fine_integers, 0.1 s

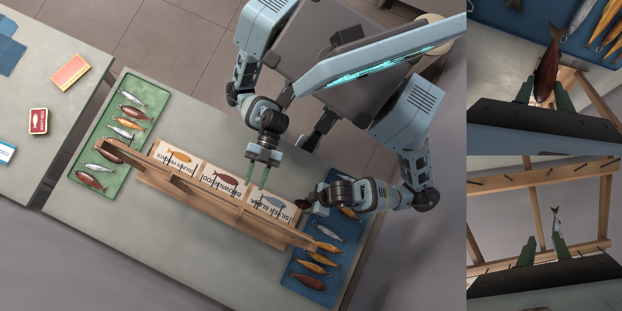R 462 10 316, 94 30 -14, -31 95 -7, 34. L 384 212 100, 32 -19 -93, 91 34 24, 40. Base. Camera 601 25 1447, -15 -11 -98, -59 81 0
46217,995,31619,-3155,16847,1771,3407,38360,21207,10023,16206,22416,485,3994,0,0,0

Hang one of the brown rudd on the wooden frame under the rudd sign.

46195,-3348,28459,-4746,17661,2052,3407,39563,16935,11777,14328,22228,538,3840,6,-4,0
